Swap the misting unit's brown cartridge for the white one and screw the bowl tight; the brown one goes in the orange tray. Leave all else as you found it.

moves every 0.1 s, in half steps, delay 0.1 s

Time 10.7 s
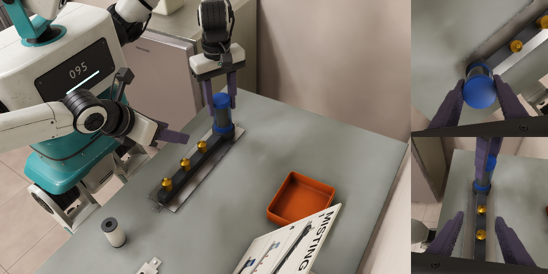C544 R470639395543574551576500436059e385568314 L498651427499600499412499452052e493561499

L497498503501394498500
L497498503501394498500e500498500
L495498502503392499500e502500501
L495498502502392501500e501500498
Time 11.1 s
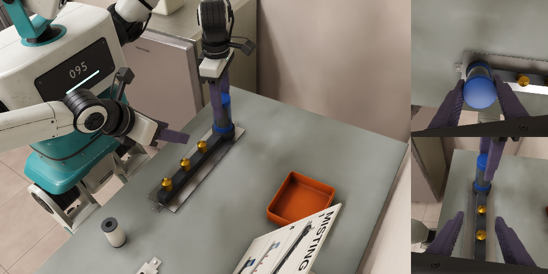C544 R470639395543574551576500436059e386568314 L498651427500600499475499403052e492561499

L495498502502392501500e497494497
L495498502502392501500e501500498
L495498502502394501500
L496498500500398500500e490484492
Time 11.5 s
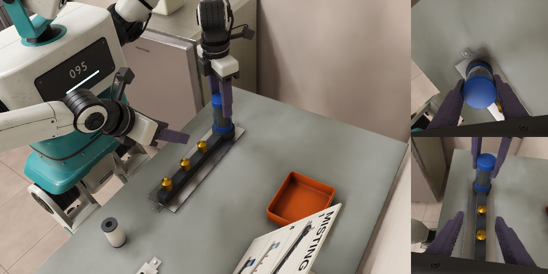C544 R470639395543574551576500436059e386568314 L498651427501600499555499417052e492561499

L496498500500416500500
L496498500500440500511
L496498500500468500500
L496498498499494502500
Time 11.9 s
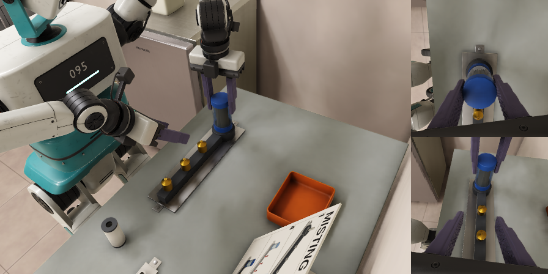C544 R470639395543574551576500436059e386568314 L498651427501600500591499459052e490557498

R500500500 L498500499500524500500
L500502500500550500500
L500500500502576501500
L500500500500596500500
